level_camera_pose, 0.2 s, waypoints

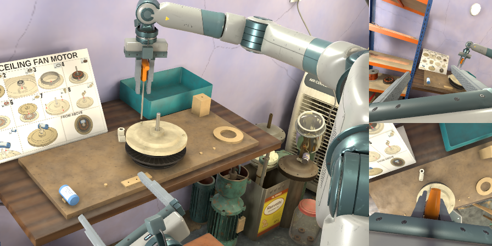R -64 698 1460, 0 100 0, 98 0 22, 23. L -74 613 774, -54 8 84, 74 -43 51, 128. Base. Camera 920, 5 48 87, 100 -10 0
R484675615500600500598500522023 L482653443446508584574457551128 B500500500

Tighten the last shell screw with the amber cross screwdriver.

R483675615500600500525500597010
